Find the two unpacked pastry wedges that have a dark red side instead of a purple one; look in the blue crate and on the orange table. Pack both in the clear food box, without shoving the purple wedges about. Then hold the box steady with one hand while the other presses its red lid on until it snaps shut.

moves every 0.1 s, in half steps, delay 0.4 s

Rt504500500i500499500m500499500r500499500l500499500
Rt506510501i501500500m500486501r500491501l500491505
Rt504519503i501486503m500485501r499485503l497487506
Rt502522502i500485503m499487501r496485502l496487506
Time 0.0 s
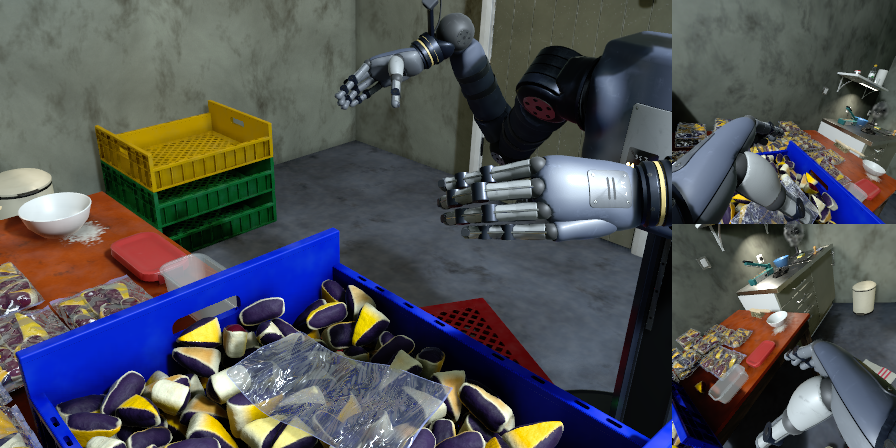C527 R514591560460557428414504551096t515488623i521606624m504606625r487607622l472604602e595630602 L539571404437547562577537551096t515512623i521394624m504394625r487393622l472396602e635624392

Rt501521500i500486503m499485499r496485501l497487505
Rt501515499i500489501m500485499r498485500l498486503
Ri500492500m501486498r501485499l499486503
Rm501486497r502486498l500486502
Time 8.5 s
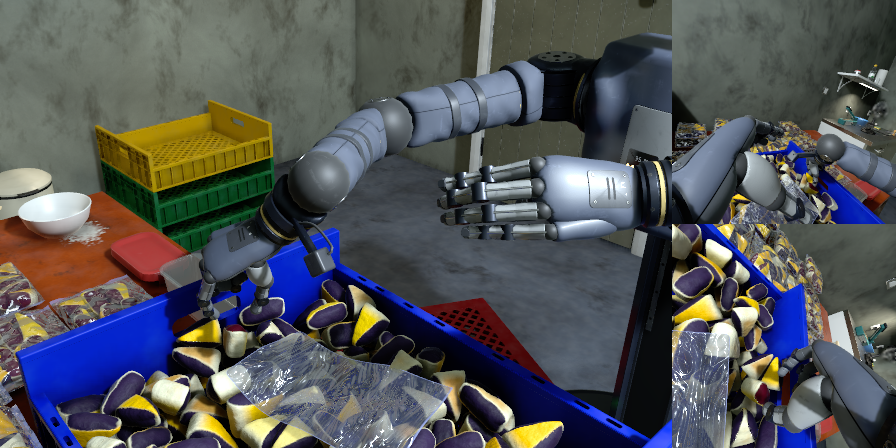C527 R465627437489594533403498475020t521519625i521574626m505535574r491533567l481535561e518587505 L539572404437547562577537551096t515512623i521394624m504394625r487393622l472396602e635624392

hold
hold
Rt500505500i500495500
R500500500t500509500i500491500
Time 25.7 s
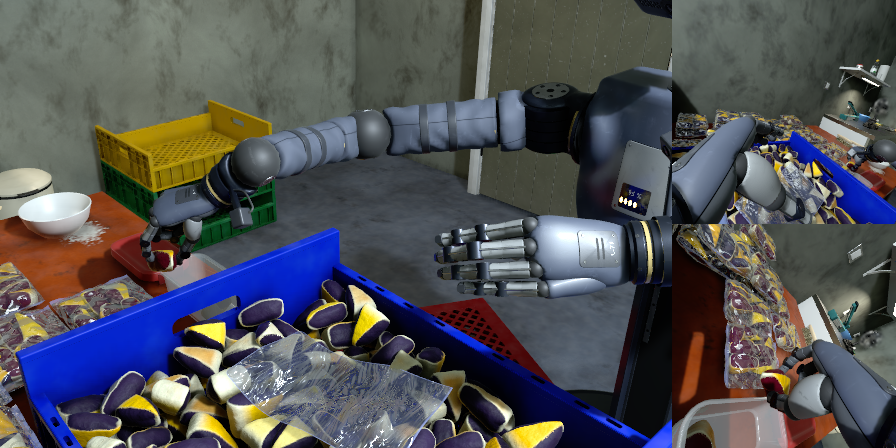C527 R432633488475594524404478485007t521534625i521577626m505535574r491533567l481535561e512604547 L539586404437547562577537551096t515512623i521394624m504394625r487393622l472396602e635639392

R517510519491532492500
R514510516494526494500
R510508511497518497500
R506504504499510498500
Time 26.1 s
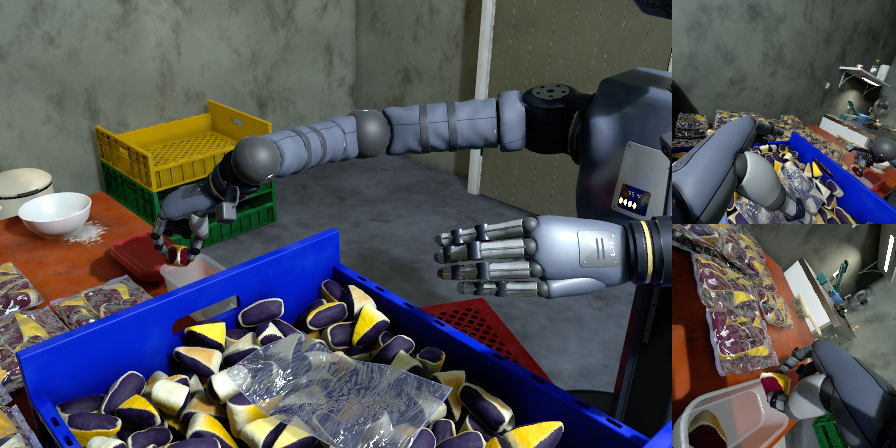C527 R436634493485596523402482511007t521534625i521577626m505535574r491533567l481535561e512603546 L539587404437547562577537551096t515512623i521394624m504394625r487393622l472396602e635639392

hold
hold
hold
R502520506497492503500
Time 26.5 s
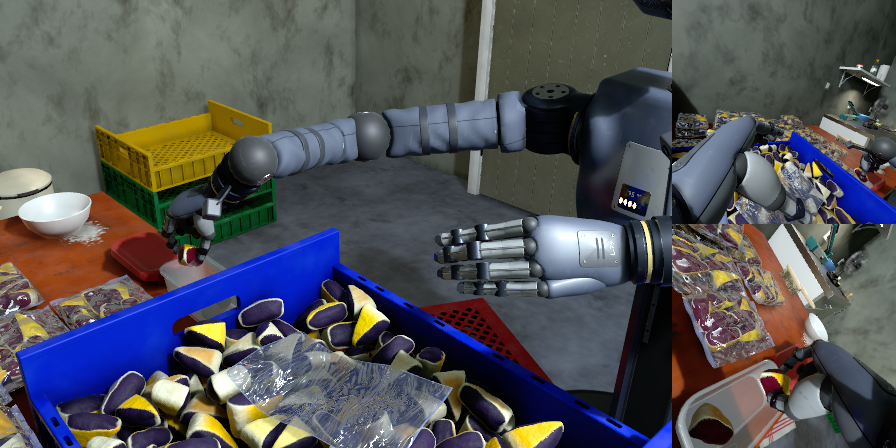C527 R440636496493598520406487530007t521534625i521577626m505535574r491533567l481535561e512604545 L539586404437547562577537551096t515512623i521394624m504394625r487393622l472396602e635639392

R502540512496482508500
R503556516494480508500
R503558514494482508500
R502550506498488505500
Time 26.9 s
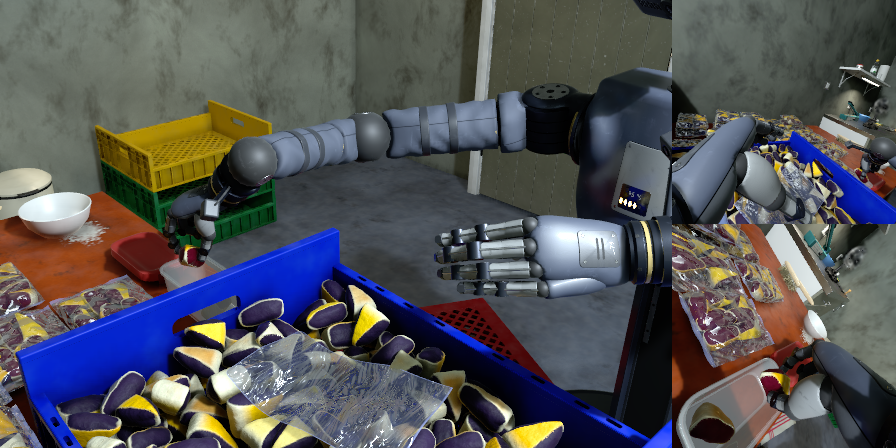C527 R440636497494598521406488532007t521534625i521577626m505535574r491533567l481535561e512604545 L539586404437547562577537551096t515512623i521394624m504394625r487393622l472396602e635639392

R500536500
R499522496
R498512494
R498504494
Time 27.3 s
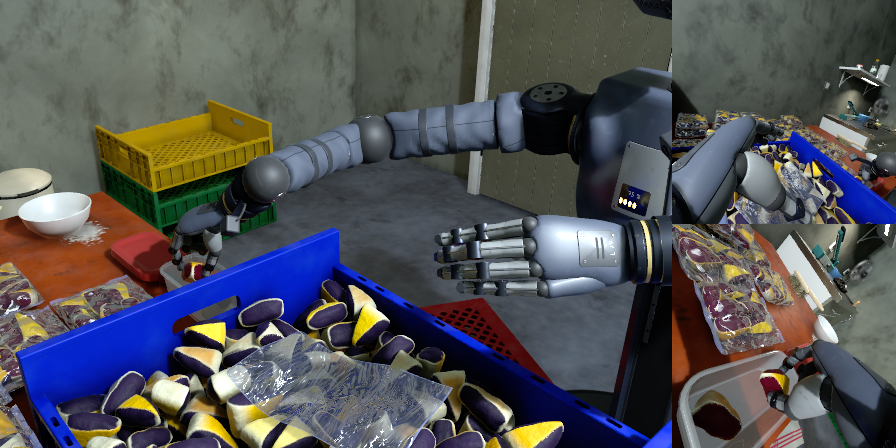C527 R440647499486598516404483520007t521534625i521577626m505535574r491533567l481535561e515609555 L539586404437547562577537551096t515512623i521394624m504394625r487393622l472396602e635639392

R498504494
R498502494
R499502496
hold
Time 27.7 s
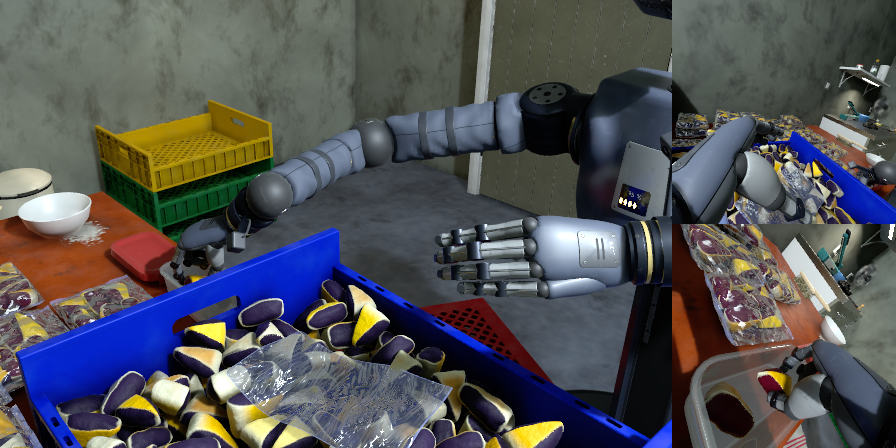C527 R440653499485598516403483518007t521534625i521577626m505535574r491533567l481535561e515611555 L539587404437547562577537551096t515512623i521394624m504394625r487393622l472396602e635639392

hold
R500500500t500494500i500504500
Rt500491500
Ri500504500
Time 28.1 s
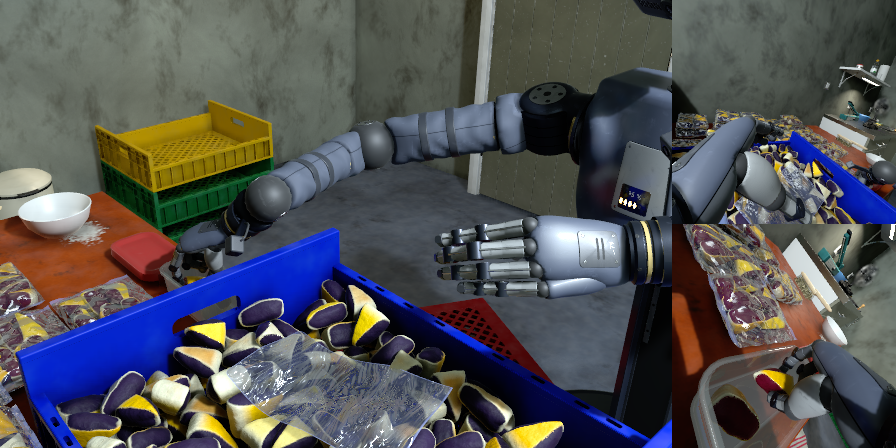C527 R439653497485598516403483518007t521534625i521577626m505535574r491533567l481535561e515612554 L539587404437547562577537551096t515512623i521394624m504394625r487393622l472396602e635639392

hold
hold
hold
hold
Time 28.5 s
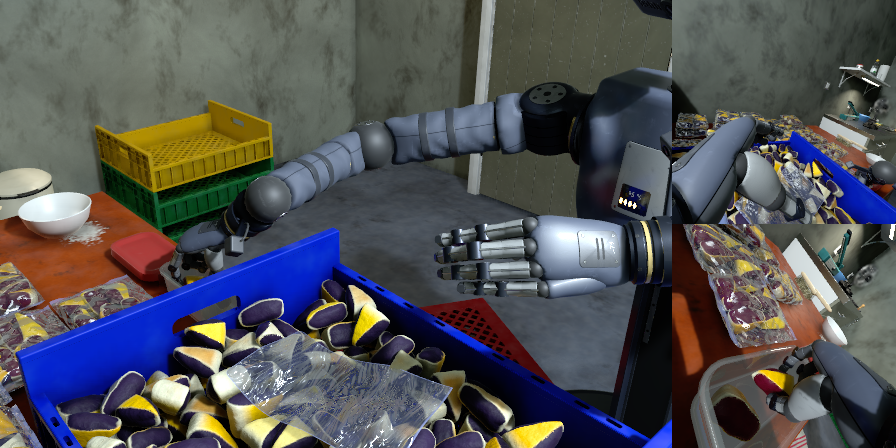C527 R439653497485598516403483518013t521530625i521580626m505535574r491533567l481535561e515612554 L539587404437547562577537551096t515512623i521394624m504394625r487393622l472396602e635639392

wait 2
R500482500
R500466500498500501500
R502452499496494499500e498476511
R502450499494486496500
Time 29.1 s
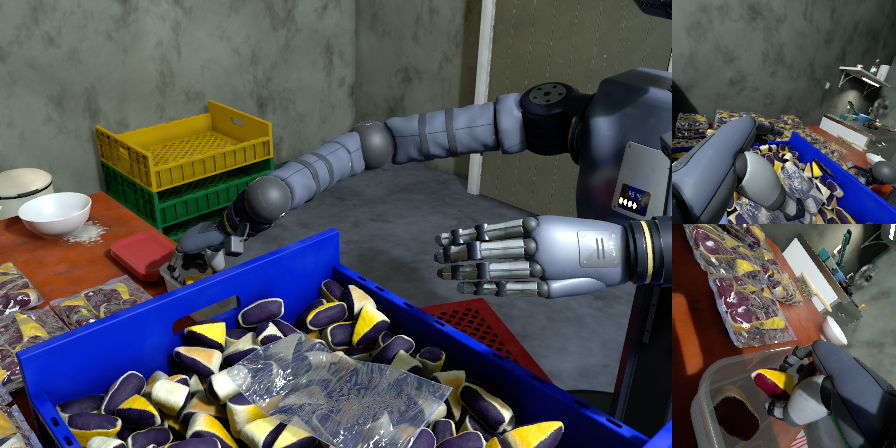C527 R439653497485598516403483518018t521525625i521582626m505535574r491533567l481535561e515612554 L539587404437547562577537551096t515512623i521394624m504394625r487393622l472396602e635639392

R501458497491478492500
R503474497488472489500
R503482497488468489500
R501486497486468490500
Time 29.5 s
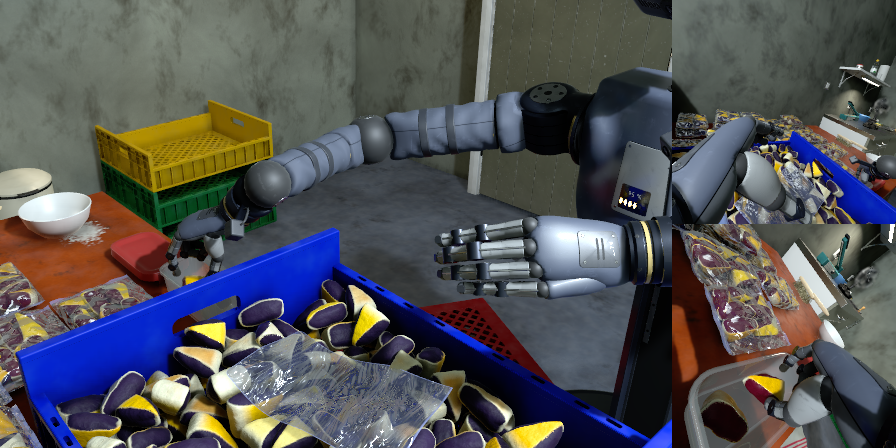C527 R439646497485598513403483516018t521525625i521582626m505535574r491533567l481535561e515609555 L539587404437547562577537551096t515512623i521394624m504394625r487393622l472396602e635639392

R501488497486468490500
R503490497486468490500
R503492497486468490500
R501492496486468490500
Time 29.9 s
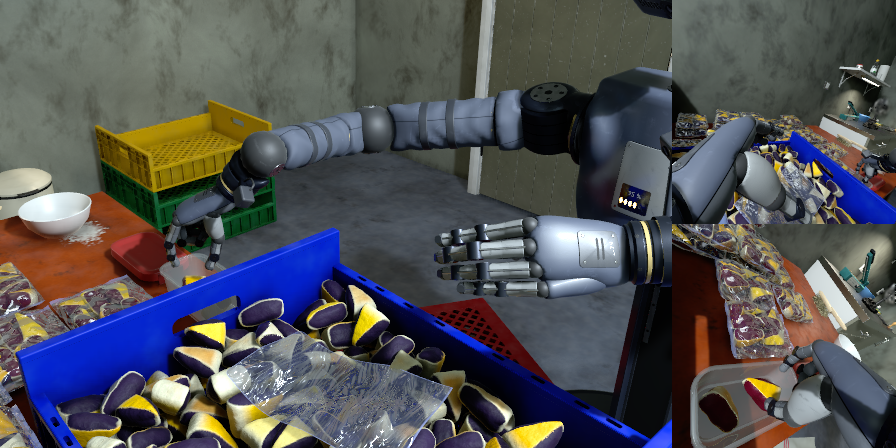C527 R440640496491600503400491496018t521525625i521582626m505535574r491533567l481535561e516606561 L539587404437547562577537551096t515512623i521394624m504394625r487393622l472396602e635639392

R501492497486468490500
R501494497486468490500
R501494496486468490500
R501494496486468490500
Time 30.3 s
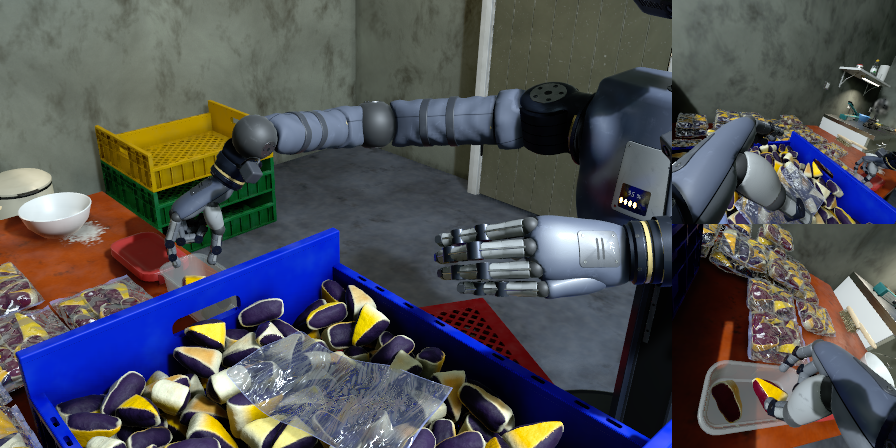C527 R441639495499600492404497473018t521525625i521582626m505535574r491533567l481535561e517605565 L539586404437547562577537551096t515512623i521394624m504394625r487393622l472396602e635639392

R501494496486470490500
R502496495489472491500
R502498495491476492500
R501496497492484496500
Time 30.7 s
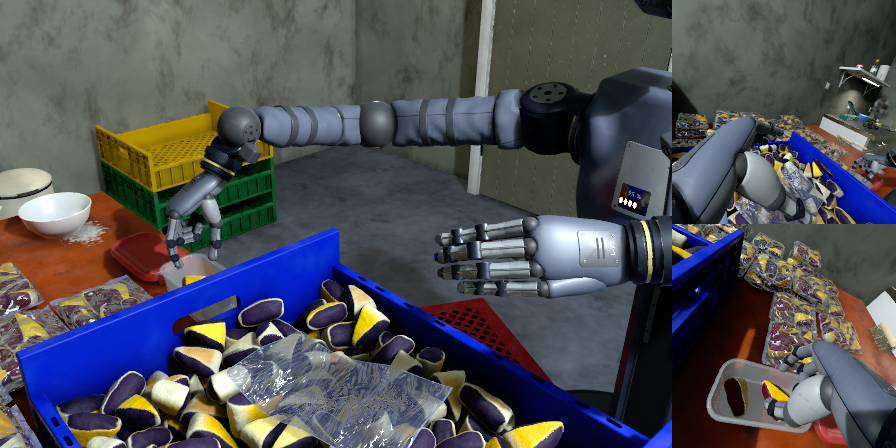C527 R441637494510598482413500452018t521525625i521582626m505535574r491533567l481535561e517605566 L539586404437547562577537551096t515512623i521394624m504394625r487393622l472396602e635639392

R499498498496492499500
hold
hold
hold
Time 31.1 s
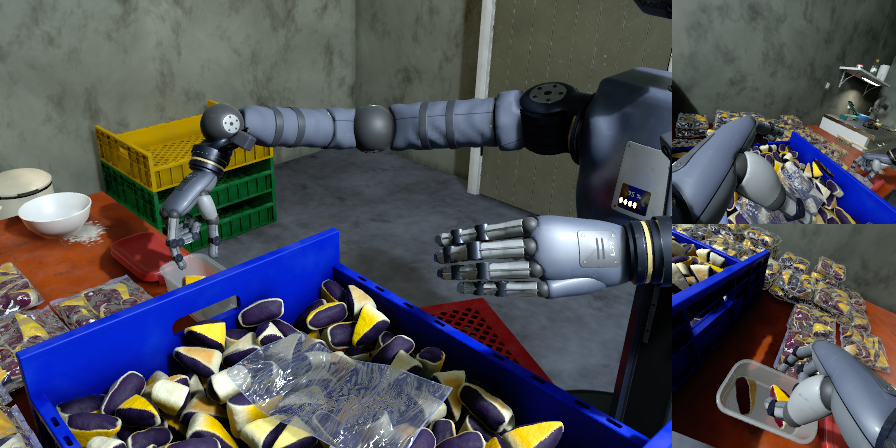C527 R442636493519595477423500436018t521525625i521582626m505535574r491533567l481535561e516606562 L539587404437547562577537551096t515512623i521394624m504394625r487393622l472396602e635639392

Rt500499500i500501500
Rt499491501i499507501m500501500r500501500
Rt497478501i497516500m501504500r499502499l500501500
Rt495468499i495517499m501505501r500503500l499502499
Rt495471497i495516497m501505501r499504498l499503499
Ri497510498m500505500r500503500l500502501
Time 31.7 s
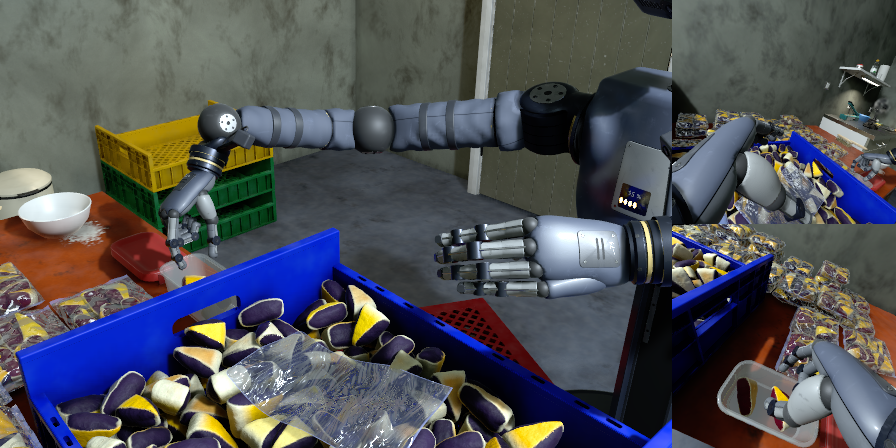C527 R442636492520595476425499434019t521525625i521582626m505535574r491533567l481535561e516606561 L539587404437547562577537551096t515512623i521394624m504394625r487393622l472396602e635639392

Rl500501500
Rr500502500l500501500
Rr500502500
Rl500501500
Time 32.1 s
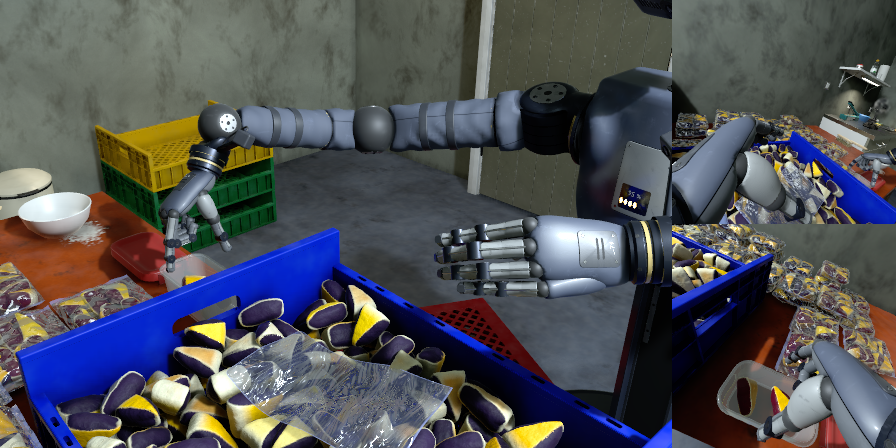C527 R442636492520595476425499434064t516492624i516602624m506541575r491536566l479537560e516606561 L539587404437547562577537551096t515512623i521394624m504394625r487393622l472396602e635639392

Rr499502500l500501500 Li501500500r500507501l500501501
Li502500500m501500500r500533498l502518507
Lm502500500r502562474l505549500
Li502500500r502556453l507563474
Lr503532451l505544454
Ll503517458
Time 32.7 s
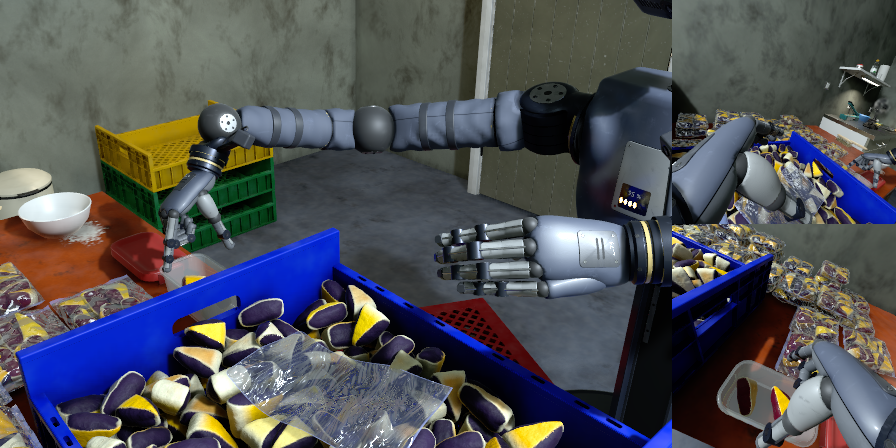C527 R442636492520595476425499434072t515488623i516606624m506543574r491539566l479539560e516606561 L539587404437547562577537551096t515512623i521394624m504394625r487394622l472396602e635639392

Lr500501490l500501479
Ll501500496
R502506499 Lr500500498l501500498
R500518500
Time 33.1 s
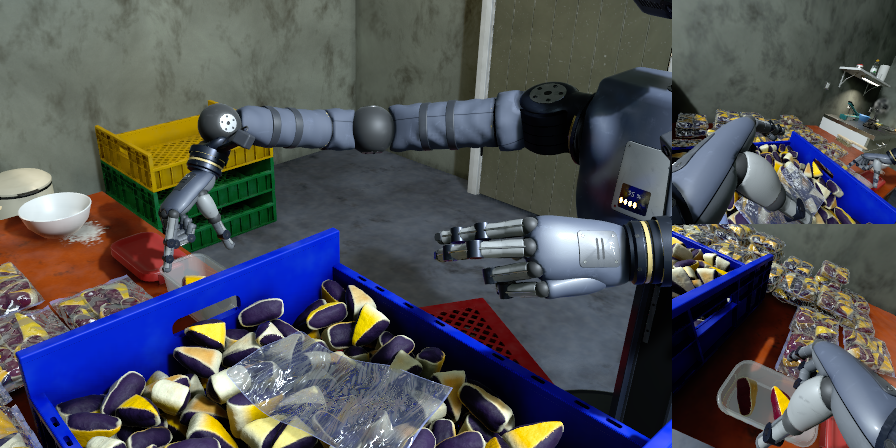C527 R442636492520595476425499434072t515488623i516606624m506543574r490540566l479539560e516606561 L539587404437547562577537551096t515512623i524395624m506394625r490460580l478461582e635639392

R500532500 Lr500500498
R500538500e501506504 Lr500500498
R500536500
R500530500 Lr500499499
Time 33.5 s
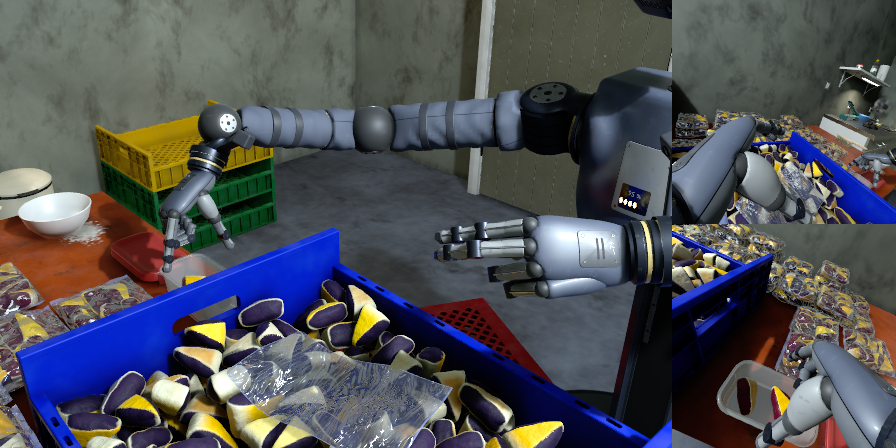C527 R442636492520595477425499434072t515488623i516606624m506543574r490540566l479539560e516607561 L539587404437547562577537551096t515512623i524395624m506394625r490461569l479462562e635639392

R502522499 Lr500499499
R500510500
hold
hold
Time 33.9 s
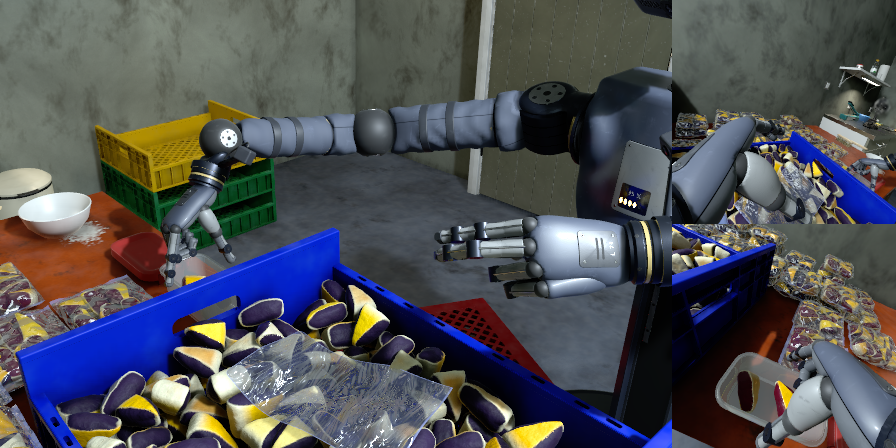C527 R442644492520595477425499434072t515488623i516606624m506543574r490540566l479539560e516608562 L539586404437547562577537551096t515512623i524395624m506394625r490461567l479461560e635639392

Rt500503501i499492502
Rt500511501i499490502
Rt500511501i500491501
Rt500506500i500499500
Rt500502501i500495501l500500499
